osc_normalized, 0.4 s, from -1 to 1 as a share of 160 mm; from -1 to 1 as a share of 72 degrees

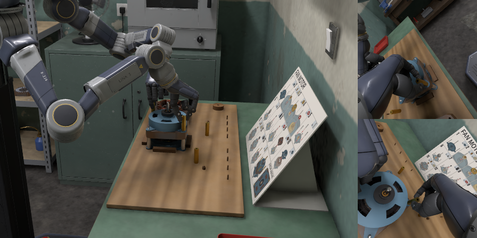R 548 -51 129, -1 -1 -100, 87 49 -1, 0, tips 15 37 123, 16 59 124, 7 44 66, -10 41 59, -21 40 54. L 436 54 127, 0 0 -100, 1 100 0, 0, tips 15 -35 124, 17 -57 125, 6 -44 70, -10 -40 61, -21 -40 55. Base. Camera 658 -1272 643, -9 92 -39, 99 11 2

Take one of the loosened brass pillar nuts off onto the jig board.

[-0.001, -0.002, 0.000, 0.002, 0.003, 0.637, 1.00, 0.000, 0.000, 0.000, 0.000, 0.000, 0.000, 0.001, 0.007, -0.012, 0.000, 0.000, 0.000, -0.002, 0.009, -0.012, -0.001, 0.001, 0.000, 0.003, 0.003, 0.634, 1.00, 0.000, 0.000, 0.000, 0.000, 0.000, 0.000, 0.000, -0.001, -0.023, 0.001, -0.006, -0.020, -0.004, -0.001, -0.018, 0.000, 0.000, 0.000]
